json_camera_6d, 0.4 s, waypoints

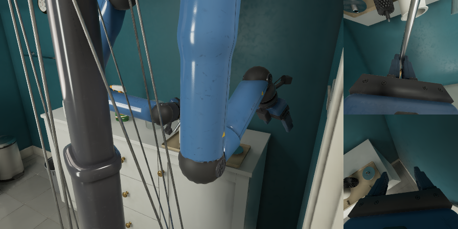R 360 29 852, 53 58 62, 58 29 -76, 70. L 81 -32 1052, 51 -14 85, -73 -60 34, 12. Base. Camera 604, -2 -93 -37
{"right": {"position": [0.360, 0.029, 0.852], "rotation": [0.621, -0.763, 0.180, 0.579, 0.293, -0.761], "gripper": 0.070}, "left": {"position": [0.081, -0.032, 1.052], "rotation": [-0.458, 0.791, 0.405, -0.728, -0.596, 0.341], "gripper": 0.012}, "base": [0.000, 0.000, 0.000]}

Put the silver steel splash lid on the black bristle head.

{"right": {"position": [0.332, 0.034, 0.949], "rotation": [0.557, -0.793, 0.247, 0.680, 0.265, -0.683], "gripper": 0.070}, "left": {"position": [0.013, -0.074, 1.069], "rotation": [-0.002, 0.870, 0.494, -0.897, -0.220, 0.383], "gripper": 0.000}, "base": [0.000, 0.000, -0.001]}
